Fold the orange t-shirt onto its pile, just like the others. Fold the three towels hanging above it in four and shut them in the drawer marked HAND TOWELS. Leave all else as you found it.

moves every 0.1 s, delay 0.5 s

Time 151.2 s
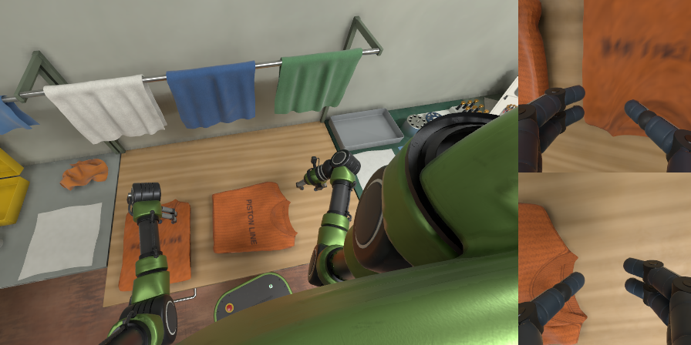C560 R554719352497599514599501512040t500471646i512527647m488528647e547658264 L411720316521598502403521488040t500529645i512472647m488472646e441656234 E475560

B497519468
R498498497500500500500 B496526457
B496532446
B496537437
B496541430
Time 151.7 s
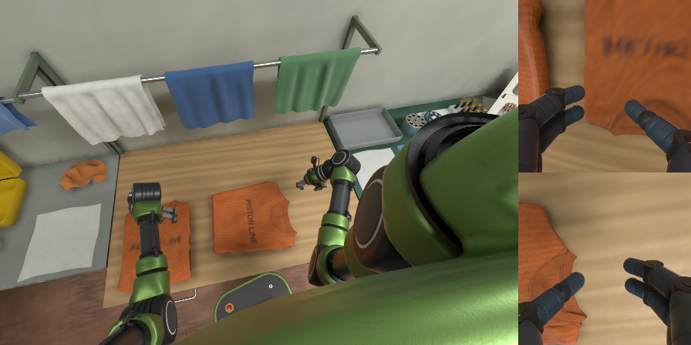C560 R554720352497599514599501512040t500471646i512527647m488528647e547658264 L411720316521598502403521488040t500529645i512472647m488472646e441656234 E475560

B496544426
B496544424
B497544425
B497542428
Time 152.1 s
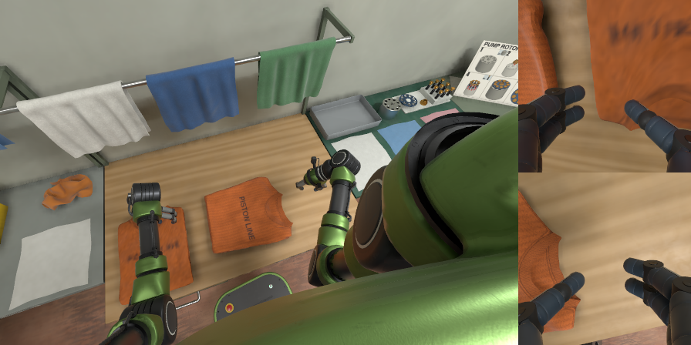C560 R554719352497599514599501512040t500471646i512527647m488528647e547658266 L410720316521598503403521488040t500529645i512472647m488472646e442656234 E475560

B496539434
B496534442
B497528451
R501500500 B497521462
